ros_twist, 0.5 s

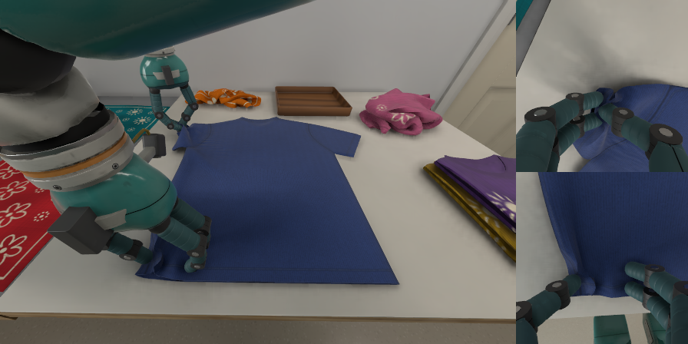R 295 114 818, 0 -4 -100, 0 -100 4, 45, tips 0 -31 145, 12 32 146, -12 32 147. L 610 191 834, 0 2 -100, 50 -87 -1, 0, tips 0 5 142, 12 -7 145, -12 -6 144. Base. Head 0 42. Camera 192 0 1050, 74 0 -67, 0 -100 0

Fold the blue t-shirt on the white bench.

right_twist: {linear: {x: 0.000, y: -0.006, z: 0.001}, angular: {x: 0.00, y: 0.00, z: 0.00}}
right_gripper: {position: 0.000}
right_thumb: {thumb_x: 0.000, thumb_y: 0.062, thumb_z: -0.023}
right_index: {index_x: 0.000, index_y: -0.048, index_z: -0.013}
right_middle: {middle_x: 0.000, middle_y: -0.051, middle_z: -0.015}
left_twist: {linear: {x: 0.000, y: 0.000, z: 0.000}, angular: {x: 0.00, y: 0.00, z: 0.00}}
left_gripper: {position: 0.000}
left_thumb: {thumb_x: 0.000, thumb_y: 0.000, thumb_z: 0.000}
left_index: {index_x: 0.000, index_y: 0.000, index_z: 0.000}
left_middle: {middle_x: 0.000, middle_y: 0.000, middle_z: 0.000}
cmd_vel: {linear: {x: 0.000, y: 0.000}, angular: {z: 0.000}}
head: {pan: 0.00, tilt: 0.00}
